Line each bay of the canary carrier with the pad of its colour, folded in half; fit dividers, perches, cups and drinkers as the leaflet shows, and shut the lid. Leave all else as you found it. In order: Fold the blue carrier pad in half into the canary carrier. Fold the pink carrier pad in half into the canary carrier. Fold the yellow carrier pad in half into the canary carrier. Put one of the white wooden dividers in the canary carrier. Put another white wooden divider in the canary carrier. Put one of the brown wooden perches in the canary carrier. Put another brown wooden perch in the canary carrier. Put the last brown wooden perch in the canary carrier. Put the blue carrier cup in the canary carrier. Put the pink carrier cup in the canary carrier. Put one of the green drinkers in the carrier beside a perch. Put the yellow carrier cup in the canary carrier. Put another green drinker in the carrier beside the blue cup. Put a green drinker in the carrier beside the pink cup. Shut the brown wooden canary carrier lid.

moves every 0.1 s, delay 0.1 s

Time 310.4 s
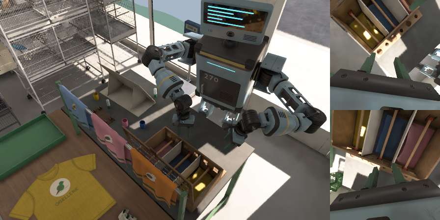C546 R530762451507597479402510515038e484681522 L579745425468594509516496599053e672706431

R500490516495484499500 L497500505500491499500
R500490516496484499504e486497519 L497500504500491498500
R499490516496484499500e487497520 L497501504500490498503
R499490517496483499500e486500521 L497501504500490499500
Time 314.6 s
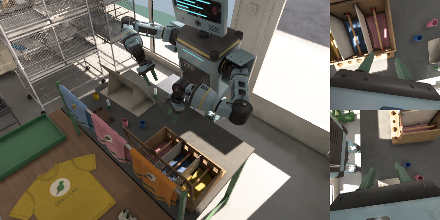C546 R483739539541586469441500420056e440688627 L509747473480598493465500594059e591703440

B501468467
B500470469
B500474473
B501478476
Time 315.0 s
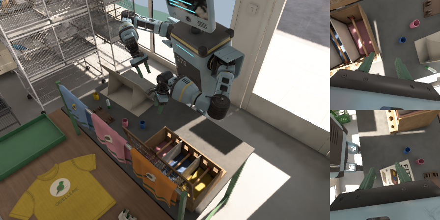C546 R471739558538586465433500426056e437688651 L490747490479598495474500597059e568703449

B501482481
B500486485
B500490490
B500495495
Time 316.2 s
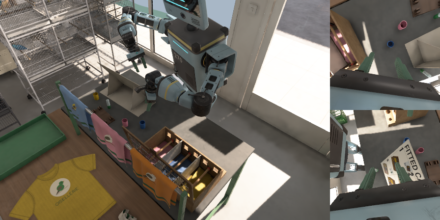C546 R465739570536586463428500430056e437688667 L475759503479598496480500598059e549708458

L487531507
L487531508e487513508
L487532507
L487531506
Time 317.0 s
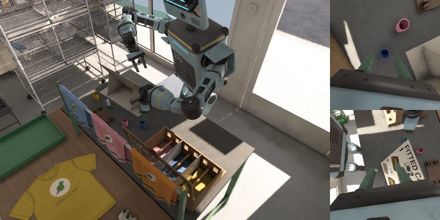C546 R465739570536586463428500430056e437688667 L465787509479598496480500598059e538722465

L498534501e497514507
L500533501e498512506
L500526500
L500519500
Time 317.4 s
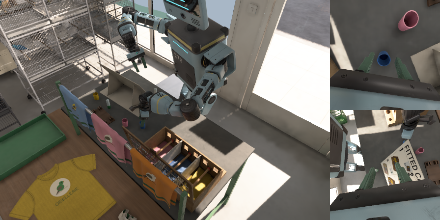C546 R465739570536586463428500430056e437688667 L464801509479598496480500598059e537728468

L499509499
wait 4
L500500501
hold
hold
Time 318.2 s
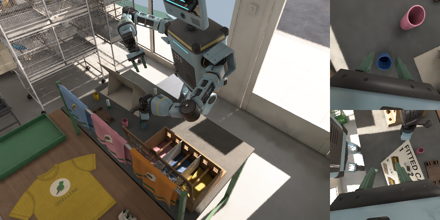C546 R465739570536586463428500430056e437688667 L464805509479598496480499598059e537731469

hold
L503499501499500500496
L505499501
L503500500500500500496
L501501500
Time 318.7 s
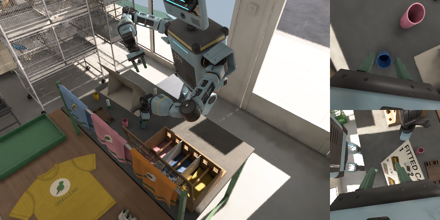C546 R465739570536586463428500430056e437688667 L465805510479598495480500598055e537731469

L500500500500500500496
L500500500
L500500500500500500496
hold
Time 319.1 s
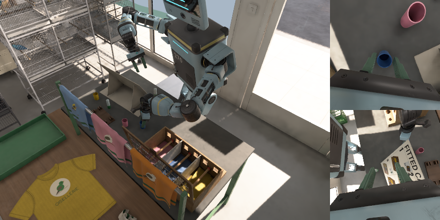C546 R465739570536586463428500430056e437688667 L465805510479598496480500598047e538731469

L500500500500500500496
hold
L500500500500500500496
hold
L500500500500500500496
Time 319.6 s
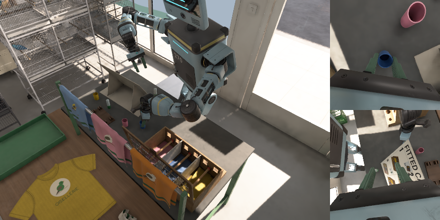C546 R465739570536586463428500430056e437688667 L465805510479598496480500598037e538731469

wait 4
L502490499
L506480499500499500500
L515475497500496500500
L525477496500492500500
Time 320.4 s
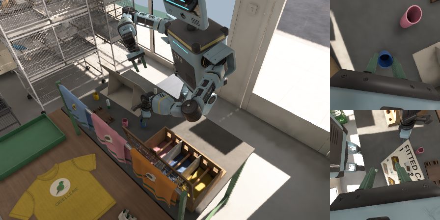C546 R465739570536586463428500430056e437688667 L467799509479598495479500598037e539729468

L534484494500488500500
L540492493500485500500
L543496493500483500500e529497487
L542496492500482500500
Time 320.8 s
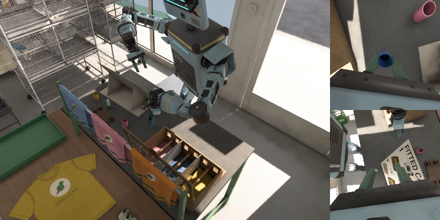C546 R465739570536586463428500430056e437688667 L483793507480598491460500592037e549727461

L542496492500483500500
L542498490500484500500
L538499482500488500500
L534500475500493499500
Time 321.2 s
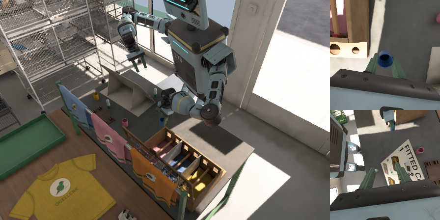C546 R465739570536586463428500430056e437688667 L501791502482597487439499579037e563726457

L532501471500495499500
L530502470500496500500
L530502470500496500500e544483497
L531502469500496500500
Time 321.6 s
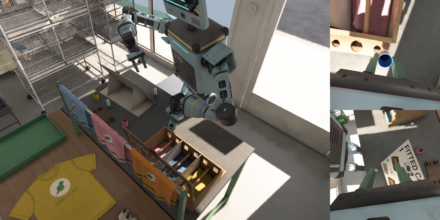C546 R465739570536586463428500430056e437688667 L515792490483598485433500574037e583722454

L531501470500496500500
L531502471500496499500
L530501470500497500500
L529500469500498500500
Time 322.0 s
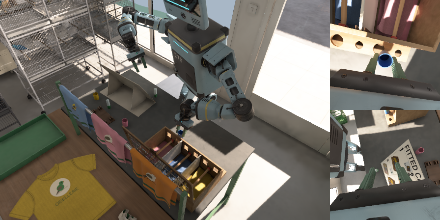C546 R465739570536586463428500430056e437688667 L529793477485598485429500570037e602714455

L530500468
L530500469
L529499468
L529500469
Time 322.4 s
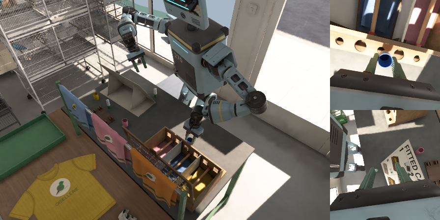C546 R465739570536586463428500430056e437688667 L542793463485598484428500569037e617707460

L529501469
L526503470
L517509478
L508513487
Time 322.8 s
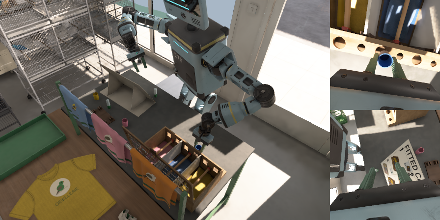C546 R465739570536586463428500430056e437688667 L552793451485598484428500569037e627700466

L502509495
L500503499
hold
hold
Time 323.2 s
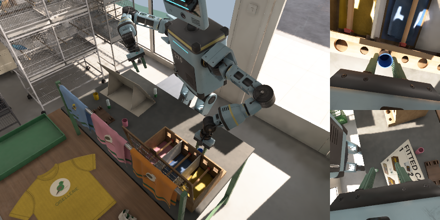C546 R465739570536586463428500430056e437688667 L554797447485598484428500569037e627701465

L499500500
L497500500
L497501500
L499503500
L500504500
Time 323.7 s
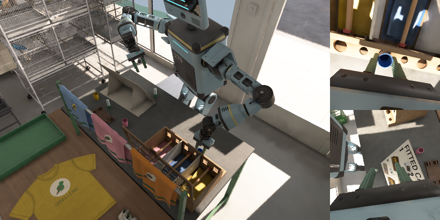C546 R465739570536586463428500430056e437688667 L554797447485598484428500569037e626701465

L500505500
L500505500
L500505500
hold
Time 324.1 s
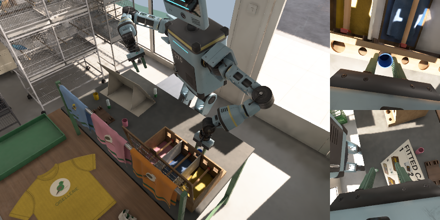C546 R465739570536586463428500430056e437688667 L554799447485598484428500569037e625702464

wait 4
L500500499
hold
hold
hold
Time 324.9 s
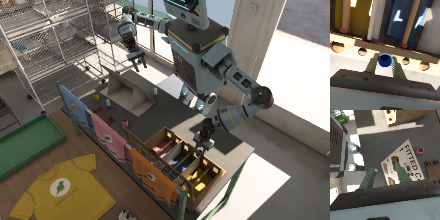C546 R465739570536586463428500430056e437688667 L554800447485598484428500569037e625702464

L500502500
L500505500
L500506500
L500505500
L500503500
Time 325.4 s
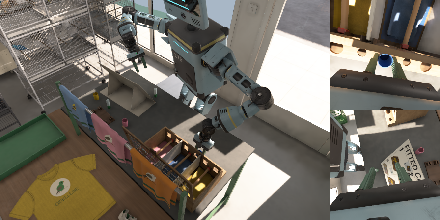C546 R465739570536586463428500430056e437688667 L554801447485598484428500569037e624703464

L500503501
L500503501
L500502500
hold
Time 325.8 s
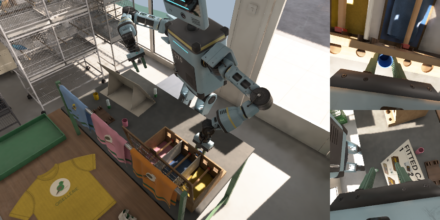C546 R465739570536586463428500430056e437688667 L554803447485598484428500569037e624703463

hold
L500501500500500500518
L500500500
hold
hold
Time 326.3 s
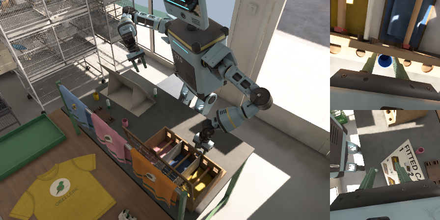C546 R465739570536586463428500430056e437688667 L554803447485598484428500569054e624703463

hold
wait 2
L500494500
L500487500
L500482500e511497506
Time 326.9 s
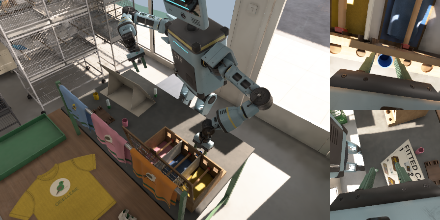C546 R465739570536586463428500430056e437688667 L554802447485598484428500569055e624703464

L499480501e509496506
L495483508e505497503
L490489516
L480496524
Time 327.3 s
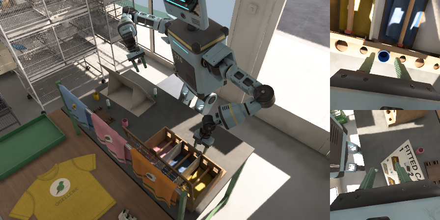C546 R465738570536586463429500430056e437688667 L553794449485598484428500569055e627701466

L472500529
L469502532
L469503532
L469503532
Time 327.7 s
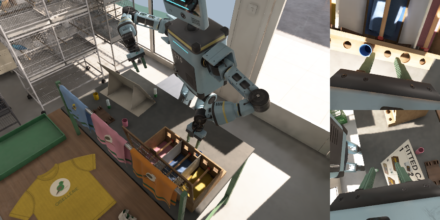C546 R465739570536586463428500430056e437688667 L544793459485598484428500569055e619706461

L469503532
L469502532501501500500
L469501531501503500500
L468499531500504500500e457515493
